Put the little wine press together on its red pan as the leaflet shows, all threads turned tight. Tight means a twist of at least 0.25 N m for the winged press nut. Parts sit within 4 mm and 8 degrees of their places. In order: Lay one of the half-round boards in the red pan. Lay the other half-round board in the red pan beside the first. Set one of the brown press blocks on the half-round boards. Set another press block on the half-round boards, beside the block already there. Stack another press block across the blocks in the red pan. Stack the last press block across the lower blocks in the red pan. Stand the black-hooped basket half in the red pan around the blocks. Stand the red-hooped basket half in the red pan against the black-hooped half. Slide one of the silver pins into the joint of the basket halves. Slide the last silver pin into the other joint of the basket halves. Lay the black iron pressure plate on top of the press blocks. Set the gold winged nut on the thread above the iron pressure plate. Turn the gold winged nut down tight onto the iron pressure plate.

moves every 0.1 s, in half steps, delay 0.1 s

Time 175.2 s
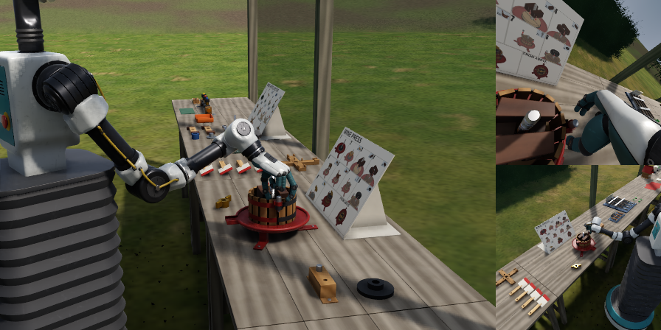C515 R521625628506600498594494467049t515515624i523579625m506579625r491540565l479539559e429604598

R498472501
R501464492
R507458471
R516466445
R527486417
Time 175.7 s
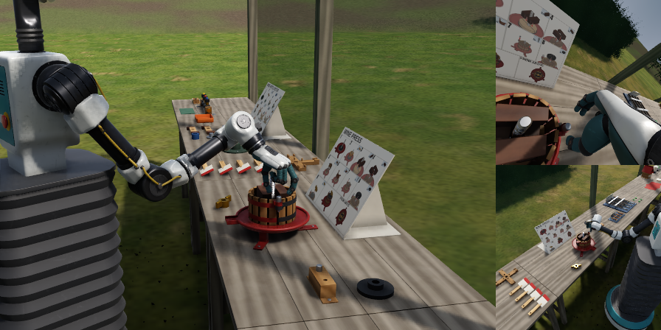C515 R522618624506600498594493467049t515515624i523579625m506579625r490540566l479539560e433604595

R531508400
R533518396
R531524400
R531528403
R531532403
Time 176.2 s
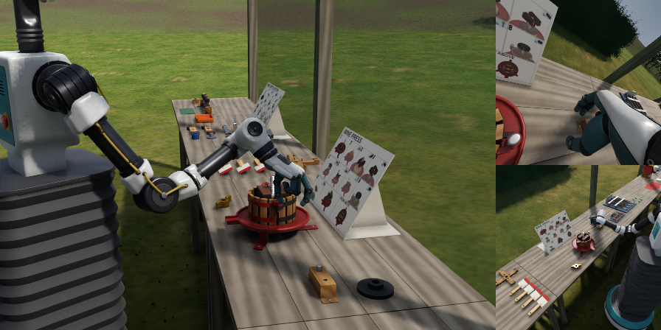C515 R531622598506600498594494467049t515515624i523579625m506579625r490540566l479539560e439605569

R531534403
R531538403500500500500
R531542403
R529542413
R525542424
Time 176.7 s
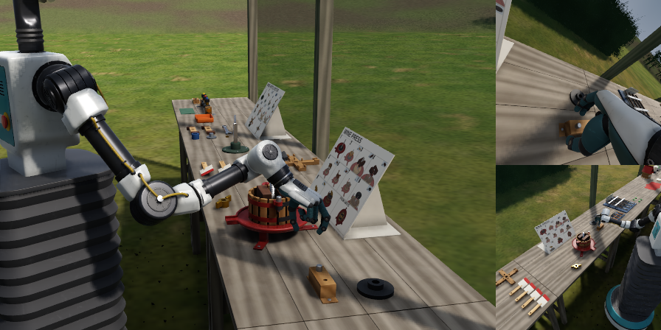C515 R539633573505600498594494467049t515515624i523579625m506579625r490540566l479539560e442601546

R518540440
R510536465
R504526486
R500518497
R497508500
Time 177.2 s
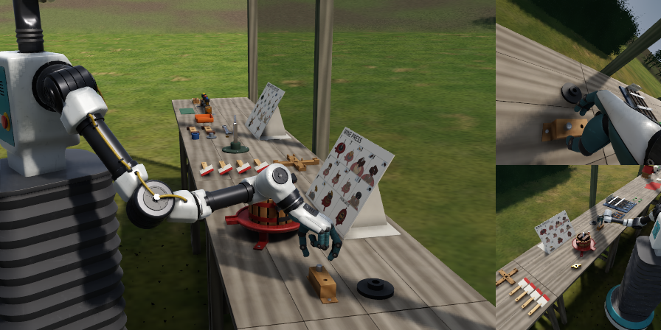C515 R543643562506600498594494467049t515515624i523579625m506579625r490540566l479539560e441600542

hold
hold
hold
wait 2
R500510503t500505500i500495500m500495500
R500524503
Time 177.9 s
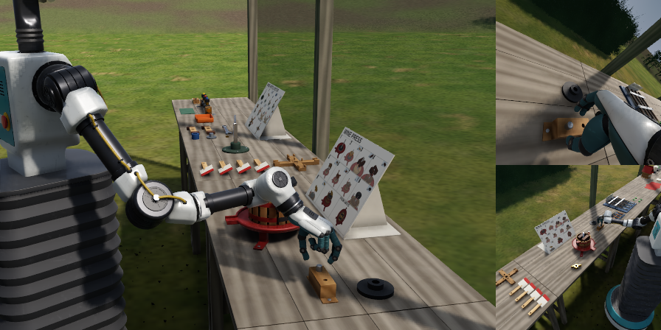C515 R543645562506600498594494467047t515516624i523578625m506578625r490540566l479539560e441600543

R500528503i500495500m500495500
R498520501500500500500t500504500i500495500m500495500
R498510501i500495500m500495500
Rt500504500i500495500m500495500
Rt500504500i500495500m500495500
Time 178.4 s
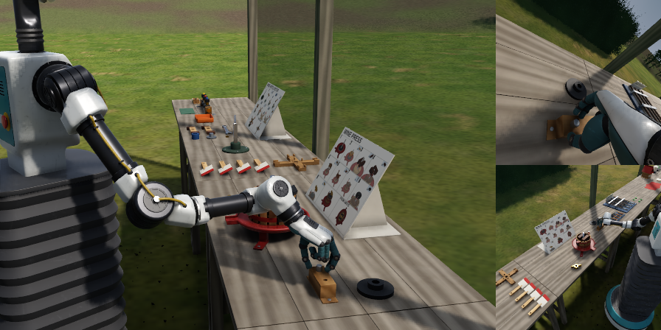C515 R543650562505600498594494467032t515522624i523569625m506569625r490540566l479539560e440601545

Rt500504500i500495500m500495500
Rt500504500i500495500m500495500
Rt500504500i500495500m500495500
Rt500504500i500495500m500495500
Rt500504500i500495500m500495500
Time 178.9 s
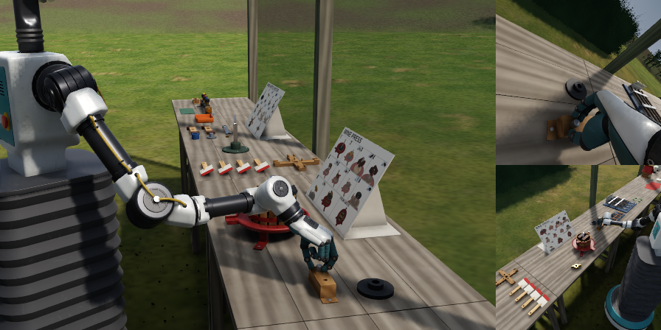C515 R543650562506600498594494467019t515528624i523561626m506561625r490540566l479539560e440601545

Rt500504500i500494500m500495500
Rt500504500i500494500m500495500
Rt500505500i500494500m500495500
Rt499502500i500499500m500499500
Rt500507498i499496498m500497498l500500499
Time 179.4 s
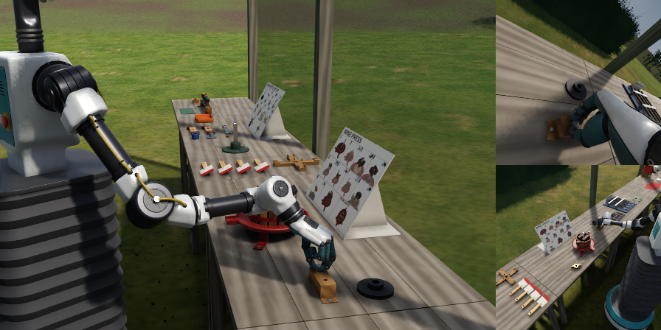C515 R544650562506600498594494467009t515532625i524556626m506556626r490540566l479539560e440601545

Rt501514495i498493496m500494496r500500497l501500497
Rt502519493i498490496m499491495
Rt502518494l501501497
Rm499491496r500500497l501500497
Rl500500498
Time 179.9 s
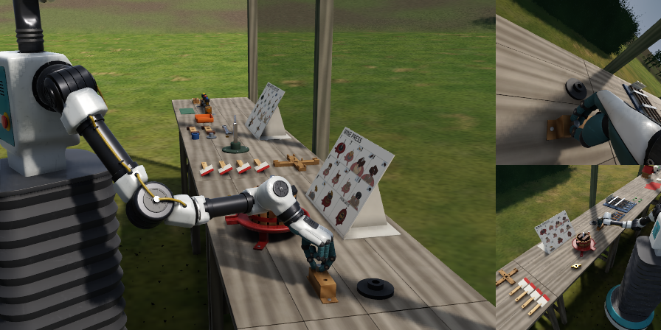C515 R543650562505600498594494467006t516534624i524555625m506556625r491540562l479540556e440601545

R496494501r499500497l500500498
R496484501
R497470500r500501497l500501498
R498446501
R496426508500498500500
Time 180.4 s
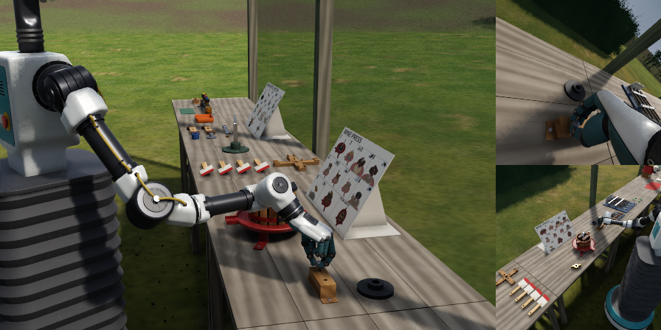C515 R543645563506600498594494467006t516534624i524555625m506556625r490541558l479540553e441600543

R487416534500486500500t501517494i498490496r500501498l500501498
R479418565501474502500
R474426584500466503500
R472432594498462501500r499501499
R472438597500460500500
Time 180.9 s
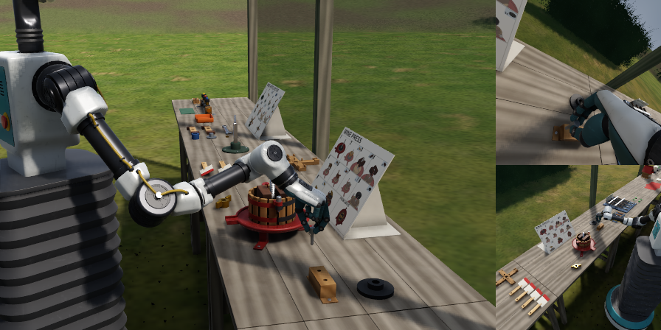C515 R539625579505600499599495489006t516534624i524554625m506556625r490542556l478541551e443599544

R470442598500460500500
R470446598501460502500
R469446600501458502500
R470448601501458502500
R469450602500458500500
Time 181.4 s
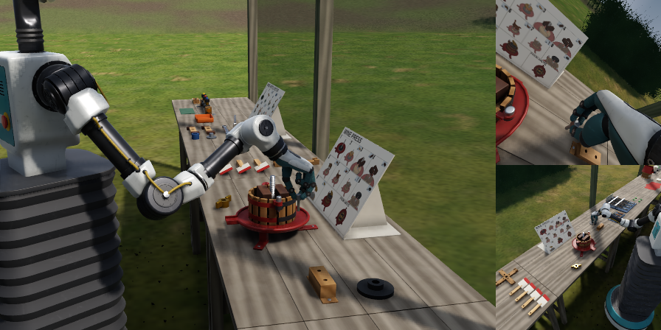C515 R532612604505600501597495525006t516534624i524554625m506556625r490542556l478541551e445601560

R467454604502458499500
R467456604500458500500
R468458605500456500500
R468462605501456502500
R467468606501456502500
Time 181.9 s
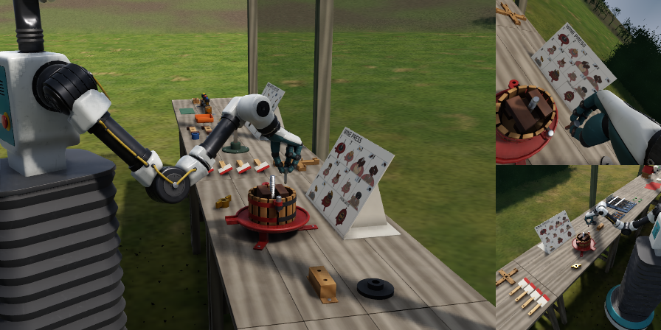C515 R524602631504600503580495560006t516534624i524554625m506556625r490542556l478541551e446598583

R465472608500456500500
R465478608502456499500
R465488608502456499500
R467506606500456500500
R470524601500458500500
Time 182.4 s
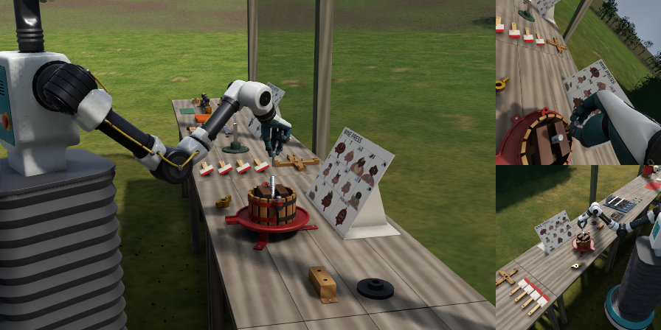C515 R516599660502600504550495587006t516534624i524554625m506556625r490542556l478541551e445590603

R475546579501468502500
R481558552503478500500
R489556525502488499500
R494540508
R496526501
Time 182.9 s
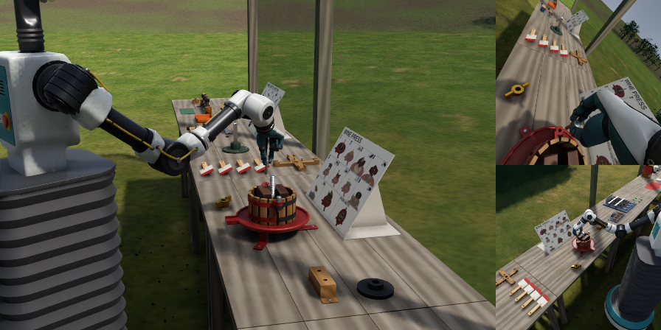C515 R513612672501600505533495594006t516534624i524554625m506556625r490542556l478541551e442589608

R497514500
hold
R497498500
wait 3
R496498501
R496502501
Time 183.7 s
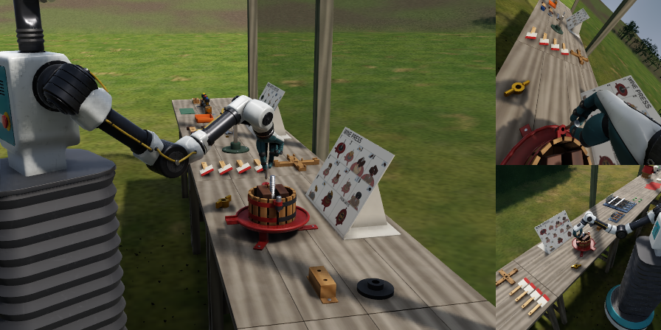C515 R513614672501600505533495594006t516534624i524554625m506556625r490542556l478541551e441590608

R494508500500500497500
R494508500
R494508500
R496508501
R497510500
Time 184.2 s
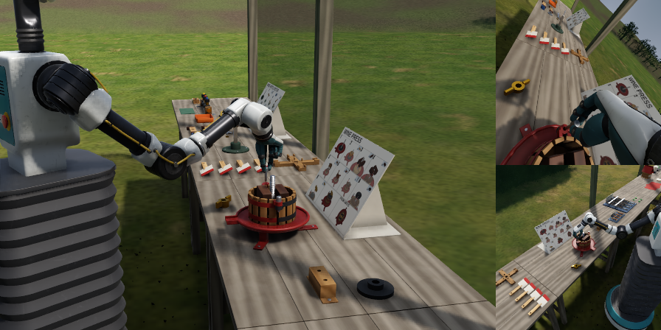C515 R512617672503600505533494594006t516534624i524554625m506556625r490542556l478541551e440592608

R497508500
R497506500
R497504500
hold
R497500500
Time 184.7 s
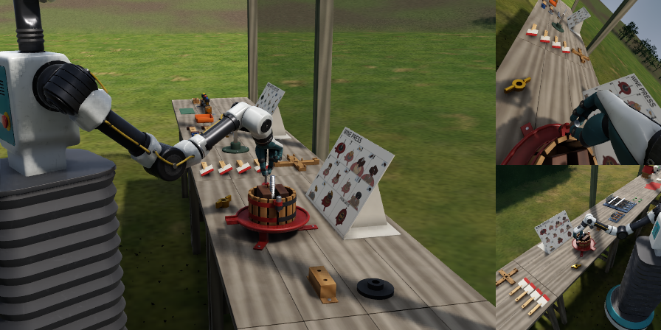C515 R512620672503600505533494594006t516534624i524554625m506556625r490542556l478541551e440592607

hold
R496502501
R496504501
R496506501
R497506500
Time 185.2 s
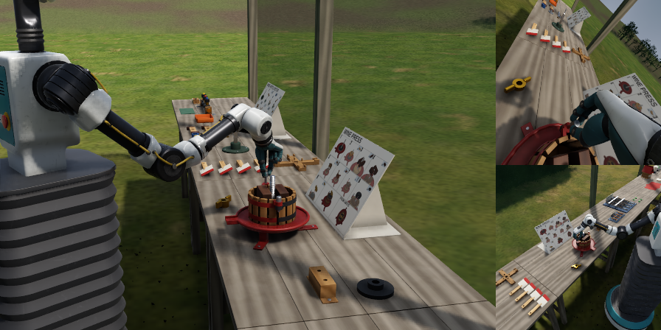C515 R512621672503600505533494594006t516534624i524554625m506556625r490542556l478541551e439593607

R497506500
R499508498
R500508500
R500508500
R500506500
